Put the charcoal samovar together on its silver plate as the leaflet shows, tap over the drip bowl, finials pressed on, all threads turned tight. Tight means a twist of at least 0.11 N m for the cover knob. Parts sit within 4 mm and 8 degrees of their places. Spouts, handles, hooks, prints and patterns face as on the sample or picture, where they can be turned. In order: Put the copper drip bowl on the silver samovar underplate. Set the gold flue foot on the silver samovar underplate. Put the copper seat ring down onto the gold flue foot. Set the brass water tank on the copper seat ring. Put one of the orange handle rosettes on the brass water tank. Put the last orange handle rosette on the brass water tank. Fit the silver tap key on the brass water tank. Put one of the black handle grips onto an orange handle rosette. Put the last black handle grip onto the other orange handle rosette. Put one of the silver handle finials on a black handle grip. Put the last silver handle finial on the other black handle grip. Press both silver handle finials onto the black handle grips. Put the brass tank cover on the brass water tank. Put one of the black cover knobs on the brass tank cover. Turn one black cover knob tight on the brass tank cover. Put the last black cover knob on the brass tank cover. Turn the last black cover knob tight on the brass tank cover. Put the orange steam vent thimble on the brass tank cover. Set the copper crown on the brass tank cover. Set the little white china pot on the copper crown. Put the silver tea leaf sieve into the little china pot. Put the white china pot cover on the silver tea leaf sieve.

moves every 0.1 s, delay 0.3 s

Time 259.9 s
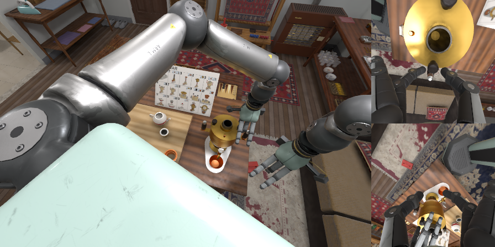C558 R582634292500600500418500443040t500470645i523603629m500528647r477602629e627534244 L567651343500600500506500600030t500525645i523400632m500477646r477399630e500547347 E535558

L499501500500450500500e502497499
L499500500500451500500e502495499
L499501500500450500500e502496499
L499500500500451500500e502494499
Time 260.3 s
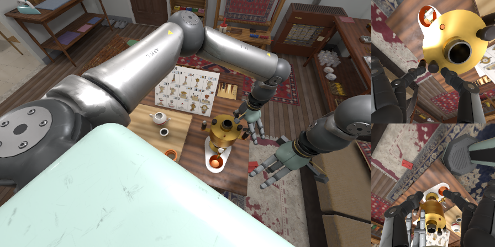C558 R582634292500600500418500443040t500470645i523603629m500528647r477602629e627534244 L567651343500600500435500576030t500525645i523397629m500477646r477398629e499552348 E535558

L498502499500451500500e501498500
Re501497496 L499501500500450499500e501496499
L499501500500450500500
L498502500500450500500
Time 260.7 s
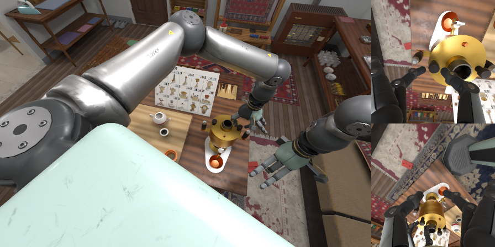C558 R582634292500600500418500443040t500470645i523603629m500528647r477602629e627534244 L567651343500600500401500512030t500525645i523397629m500477646r477398629e499551348 E535558

L498505500500451500500e500510501
L499506500500455500500e500507499
L499506500501463500500e501507499
Re500494497 L499504500501475499500e500504500
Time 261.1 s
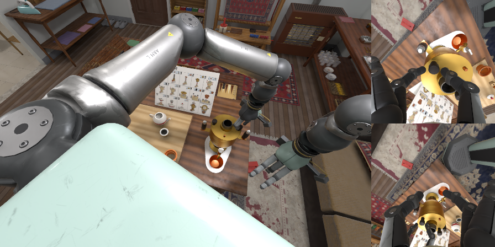C558 R582634292500600500418500443040t500470645i523603629m500528647r477602629e627534244 L567651343500600500420500440030t500525645i523397629m500477646r477398629e499554348 E535558

L499502499500489499500
hold
hold
hold
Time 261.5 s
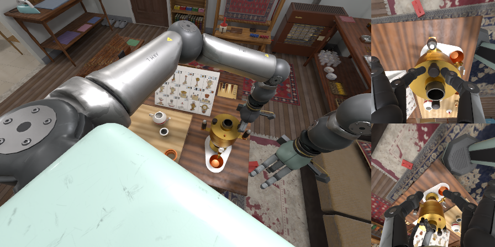C558 R582633292500600500418500443040t500470645i523603629m500528647r477602629e627533244 L567653343500600500464500407030t500525645i523397629m500477646r477398629e498557348 E535558

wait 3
Lt500496500m500503500
Lt500495500m500504500
Lt500495500m500504500
Lt500495500m500504500
